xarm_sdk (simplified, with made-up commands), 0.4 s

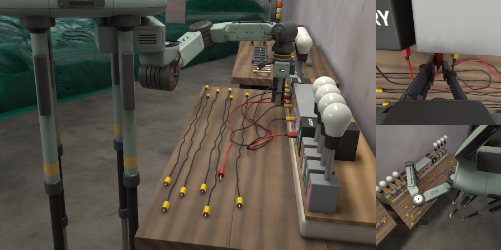R 661 -24 96, 0 0 -100, -38 -93 0, 16. Base. Camera -55 -1389 588, 25 90 -37, 97 -26 2
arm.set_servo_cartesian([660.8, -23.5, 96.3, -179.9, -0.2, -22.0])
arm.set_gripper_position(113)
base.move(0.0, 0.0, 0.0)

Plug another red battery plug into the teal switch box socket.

arm.set_servo_cartesian([683.6, -34.5, 96.1, -179.9, -0.4, -22.0])
arm.set_gripper_position(3)
base.move(-0.3, 0.2, 0.0)
